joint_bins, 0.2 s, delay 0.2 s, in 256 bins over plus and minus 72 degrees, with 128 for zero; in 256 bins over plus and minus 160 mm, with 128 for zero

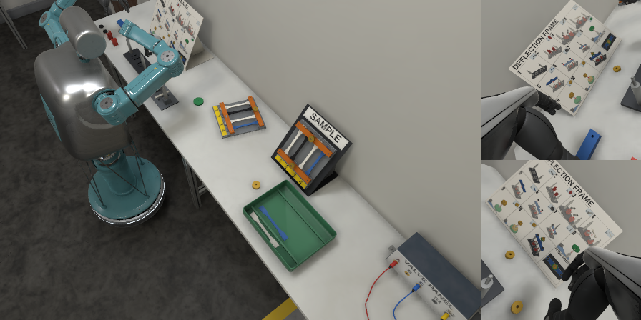R joints 115 0 -84 104 67 -96 93, 443 96 153, 0 0 -100, 99 17 0, 21, tips 16 22 107, 17 72 108, 6 43 74. L joints -7 78 52 103 94 -88 -13, 428 503 172, 0 0 -100, -94 33 0, 96, tips 15 12 123, 21 -106 124, 4 -106 125. Torso joints 211. Base. Camera -34 -1287 1281, 32 45 -83, 81 -59 0

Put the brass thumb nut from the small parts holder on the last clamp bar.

124 128 124 130 124 130 131 56 128 128 128 128 128 128 128 128 128 128 128 128 128 128 128 128 255 128 128 128 128 128 128 128 128 128 128 128 128 128
